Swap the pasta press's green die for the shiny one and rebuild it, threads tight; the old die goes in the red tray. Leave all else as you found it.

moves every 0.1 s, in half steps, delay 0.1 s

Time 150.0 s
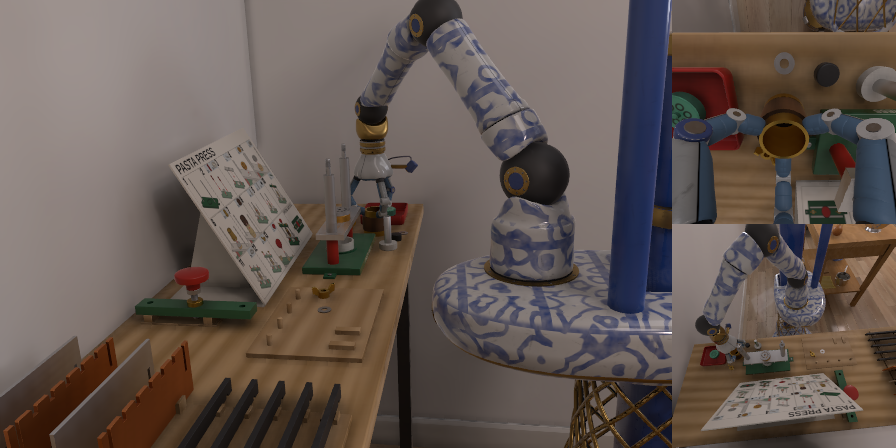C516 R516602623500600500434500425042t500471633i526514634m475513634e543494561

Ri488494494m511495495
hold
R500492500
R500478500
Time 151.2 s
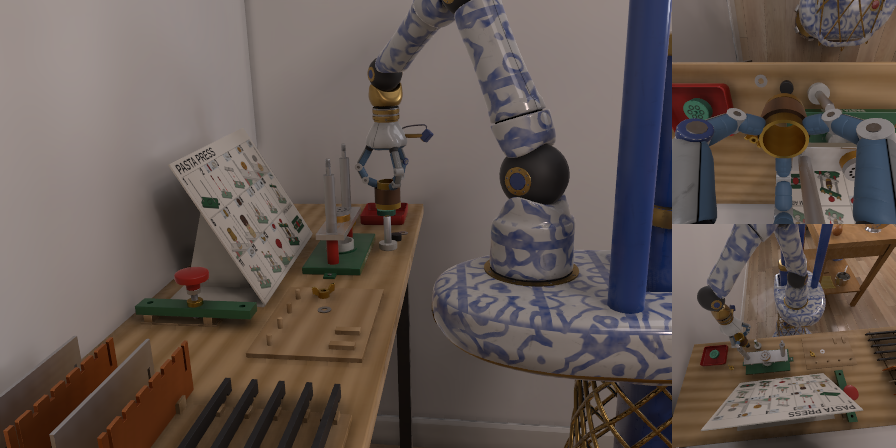C516 R524580608500600501434500425042t500471634i526515634m475514634e556480543

R495468457
R464480461
R435488461
R415490460
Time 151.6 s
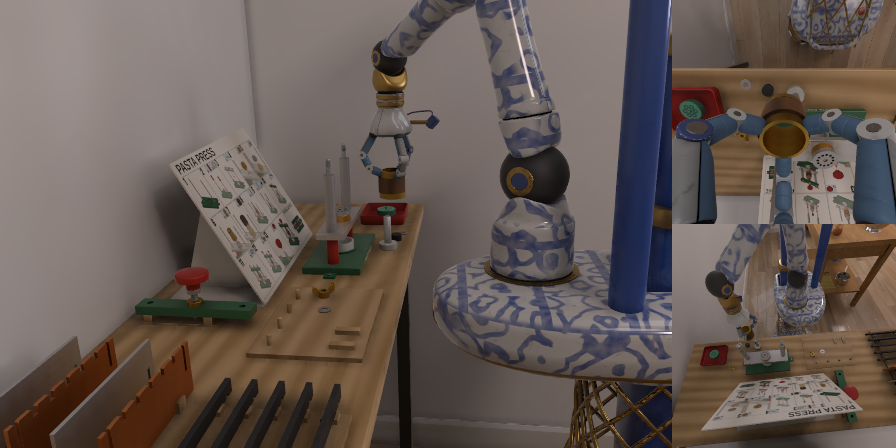C516 R523573598500600500434500425042t500471634i526515634m475514634e562477535

R407492458
R403492456
R415492460499500502500
R434494470
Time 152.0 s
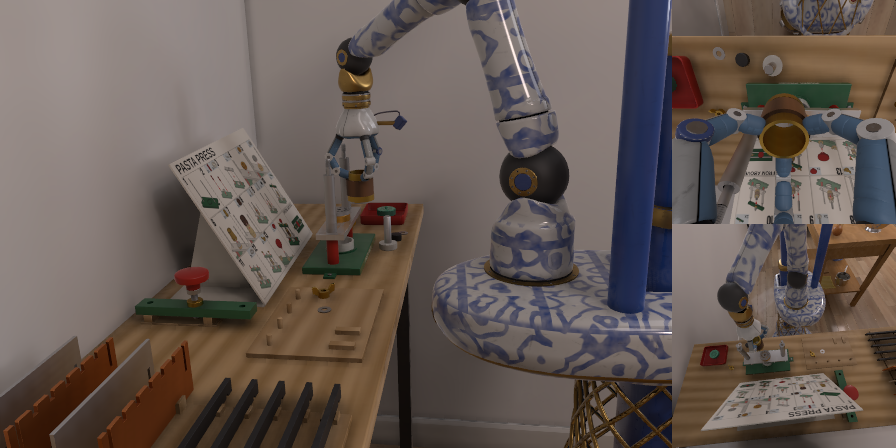C516 R504572589501600500434501425042t500471634i526515634m475514634e556478535

R460496481
R481496492
R496496498
hold
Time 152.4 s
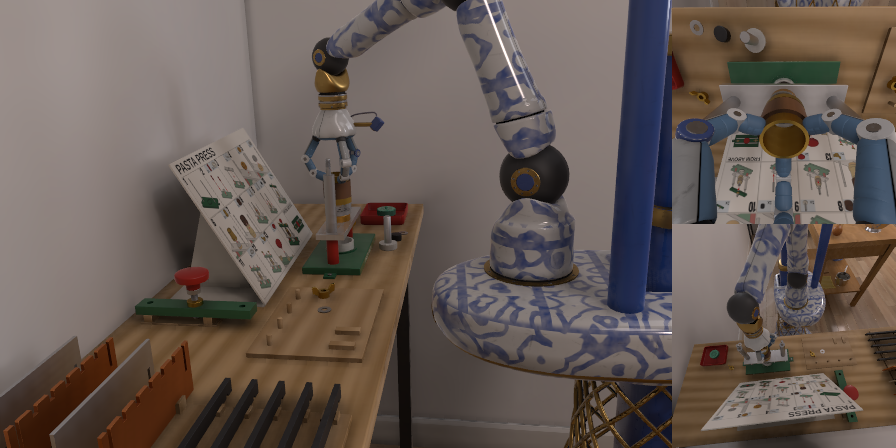C516 R495571585500600500434500425042t500471634i526515634m475514634e551479535

hold
hold
R502508501
R504518502
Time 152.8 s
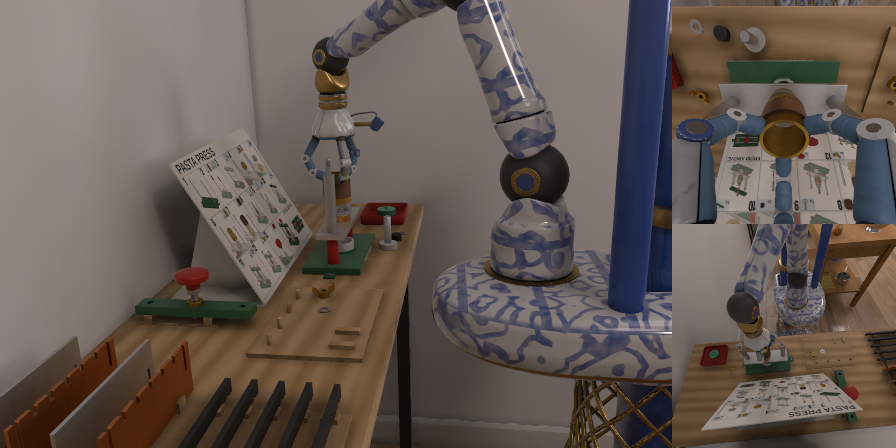C516 R495571585500600500434500425042t500471634i526515634m475514634e552479535

R502522501
R501520498
R501518498
R500516500
